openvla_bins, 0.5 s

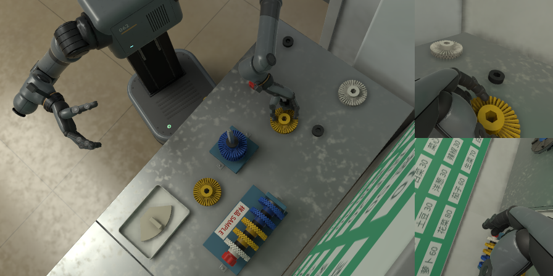R -331 -38 1258, 98 5 -20, -4 100 5, 96, tips 17 -13 122, 29 106 123, 6 107 125, -18 107 121. L 279 -80 1573, 12 87 49, -99 14 -1, 37, tips 17 -10 124, 27 -83 125, 6 -43 75, -13 -40 67. Base. Camera 1534, -12 -29 -95

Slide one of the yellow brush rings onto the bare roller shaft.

128 128 128 128 128 128 255 128 128 128 128 128 128 128 128 128 128 128 128 128 129 128 128 128 128 22 128 120 128 127 139 128 128 128 128 128 128 128 128 128 128
